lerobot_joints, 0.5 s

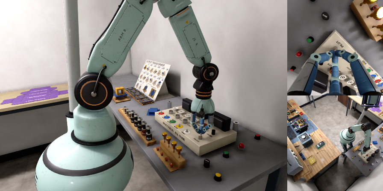R joints 13 22 124 3 27 -120, 371 -91 99, 0 0 -100, -24 97 0, 0, tips 0 -8 147, 6 3 147, -6 3 147. Torso joints 284. Base. Camera -104 -574 493, 39 86 -33, 90 -43 -5
{"j1.pos": 13.1, "j2.pos": 21.6, "j3.pos": 124.1, "j4.pos": 3.3, "j5.pos": 27.2, "j6.pos": -119.8, "grip.pos": 0, "thumb_x.pos": 0.0, "thumb_y.pos": -7.7, "thumb_z.pos": 146.6, "index_x.pos": 6.4, "index_y.pos": 3.5, "index_z.pos": 147.1, "middle_x.pos": -6.4, "middle_y.pos": 3.5, "middle_z.pos": 147.3, "t1.pos": 284.5, "forward.pos": 0.0, "left.pos": 0.0, "turn_left.pos": 0.0}

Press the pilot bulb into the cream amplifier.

{"j1.pos": 13.0, "j2.pos": 24.8, "j3.pos": 123.8, "j4.pos": 3.6, "j5.pos": 24.4, "j6.pos": -120.1, "grip.pos": 0, "thumb_x.pos": 0.0, "thumb_y.pos": -0.7, "thumb_z.pos": 143.8, "index_x.pos": -3.1, "index_y.pos": -1.7, "index_z.pos": 141.8, "middle_x.pos": 3.1, "middle_y.pos": -1.8, "middle_z.pos": 142.0, "t1.pos": 284.1, "forward.pos": -0.1, "left.pos": 0.1, "turn_left.pos": 0.0}
